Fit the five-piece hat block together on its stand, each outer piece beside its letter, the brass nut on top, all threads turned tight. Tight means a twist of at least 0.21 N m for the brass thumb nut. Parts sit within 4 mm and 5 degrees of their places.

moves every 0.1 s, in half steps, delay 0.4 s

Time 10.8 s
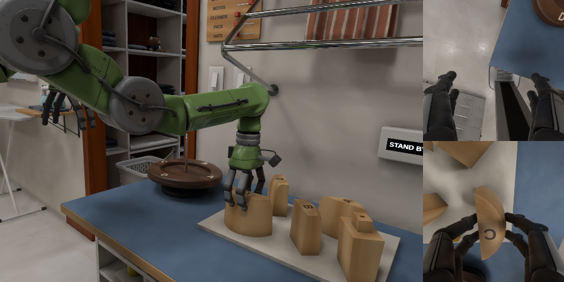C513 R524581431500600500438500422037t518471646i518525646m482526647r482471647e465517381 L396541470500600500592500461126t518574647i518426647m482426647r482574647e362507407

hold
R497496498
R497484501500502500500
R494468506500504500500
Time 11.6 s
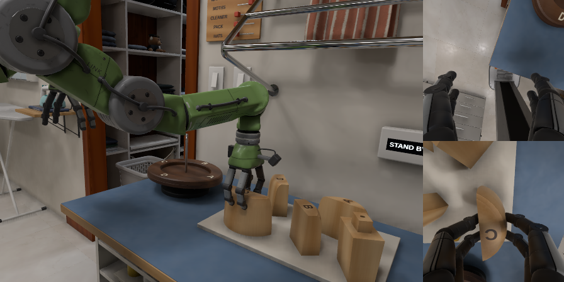C513 R524578431500600500437500422034t518474646i518524646m482526646r482474646e465516381 L396541470500600500592500461126t518574647i518426647m482426647r482574647e362507407

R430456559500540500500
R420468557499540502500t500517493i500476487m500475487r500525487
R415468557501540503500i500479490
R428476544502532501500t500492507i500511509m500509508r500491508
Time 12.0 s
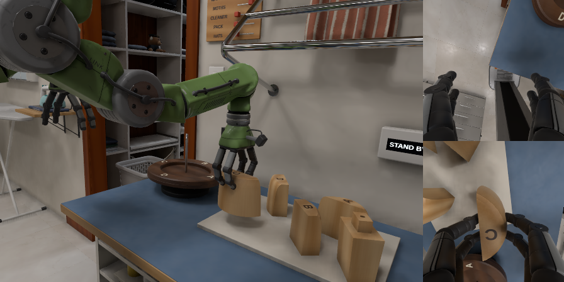C513 R513566442501600500419501441000t518491640i518501637m482504638r482494639e464513383 L396541470500600500592500461126t518574647i518426647m482426647r482574647e362507407

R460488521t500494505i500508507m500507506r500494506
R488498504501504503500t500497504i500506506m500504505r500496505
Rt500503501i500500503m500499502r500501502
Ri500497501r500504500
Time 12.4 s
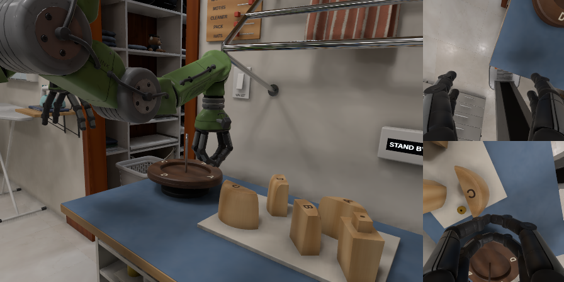C513 R498560453501600500407501462000t518489644i518503642m482506643r482492644e462513386 L396541470500600500592500461126t518574647i518426647m482426647r482574647e362507407

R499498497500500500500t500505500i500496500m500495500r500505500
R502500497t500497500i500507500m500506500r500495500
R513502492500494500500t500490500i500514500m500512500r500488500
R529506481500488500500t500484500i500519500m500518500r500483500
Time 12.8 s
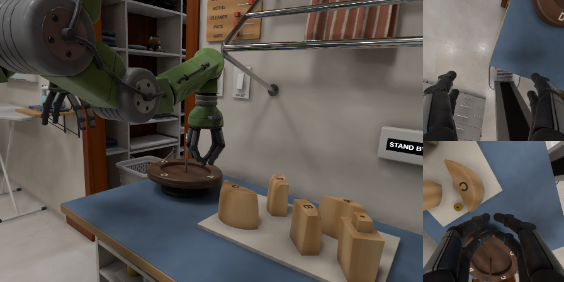C513 R498560453500600500407500463001t518490647i518506647m482508647r482491647e462513386 L396541470500600500592500461126t518574647i518426647m482426647r482574647e362507407

R552512467500480500500t500482500i500520500m500519500r500481500
R567520460500474500500t500482500i500520500m500520500r500481500
R568522461501472498500t500482500i500519500m500519500r500481500
R557522468501476498500t500488500m500514500
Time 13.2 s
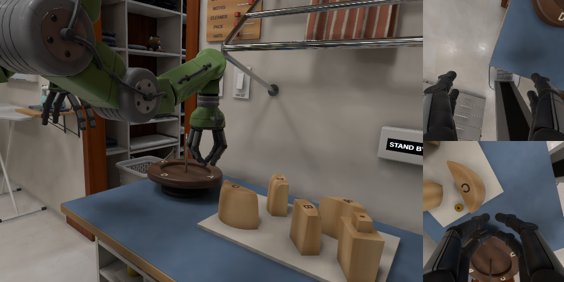C513 R502561450500600500409500458025t518478647i518520647m482520647r482480647e463513386 L396541470500600500592500461126t518574647i518426647m482426647r482574647e362507407

R542520475501482498500
R526518481498488499500
R517514489499492497500
R506512494501494498500
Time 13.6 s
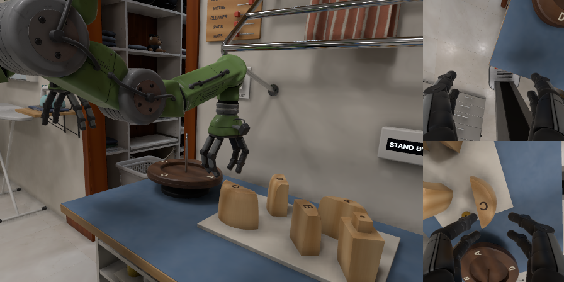C513 R515566443499600500419500442065t518459647i518540647m482540647r482460647e465513385 L396541470500600500592500461126t518574647i518426647m482426647r482574647e362507407

R501508496i500501500
R499502497
hold
hold
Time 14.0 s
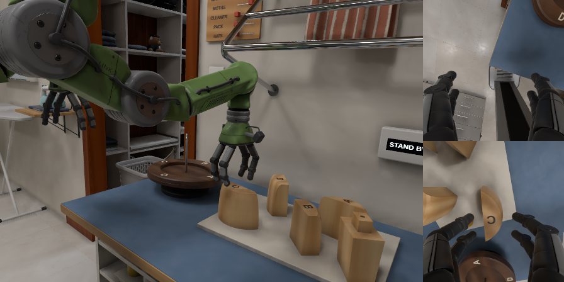C513 R519569442500600500422500437067t518458647i518541647m482542647r482459647e467514385 L396541470500600500592500461126t518574647i518426647m482426647r482574647e362507407

R498506499t500501500i500499500m500499500r500501500
R498514499t500505500i500495500m500495500r500505500
R497528498
R497536498t500505500i500495500m500495500r500505500
R499536497t500505500i500495500m500495500r500505500
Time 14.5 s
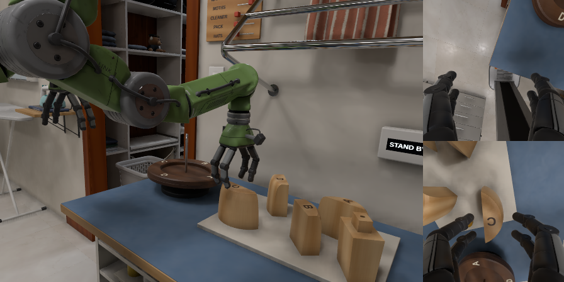C513 R519570442500600500422500437067t518458647i518542647m482542647r482459647e467515385 L396541470500600500592500461126t518574647i518426647m482426647r482574647e362507407

R501530498t500505500i500495500m500495500r500505500
R498522499500500500500t500505500i500495500m500495500r500505500
R497514498t500505500i500495500m500495500r500505500
R498506499t500505500i500494500m500495500r500505500
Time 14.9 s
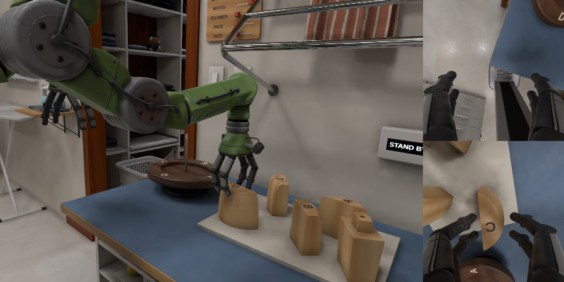C513 R519577442500600500422500437056t518464647i518536647m482536647r482464647e466517385 L396541470500600500592500461126t518574647i518426647m482426647r482574647e362507407

Rt500506500i500494500m500494500r500506500
R498500499t500501500i500494500m500494500r500506500
Ri500494500m500494500r500501500
Ri500494500m500499500
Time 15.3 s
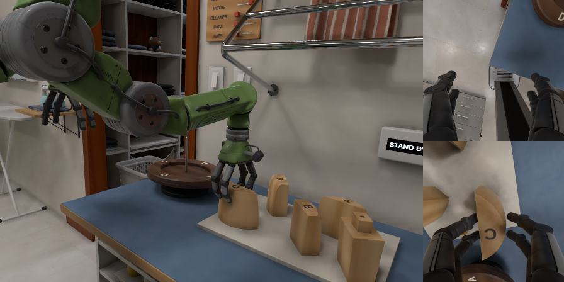C513 R519581442500600500422500437045t518470647i518531647m482531647r482470647e466519385 L396541470500600500592500461126t518574647i518426647m482426647r482574647e362507407

R498500496t500514496i500484495m500484495r500517495
Rt500526491i500470487m500469487r500535486
Rt500534485i500459477m500458478r500546476
Ri500460478r500545477
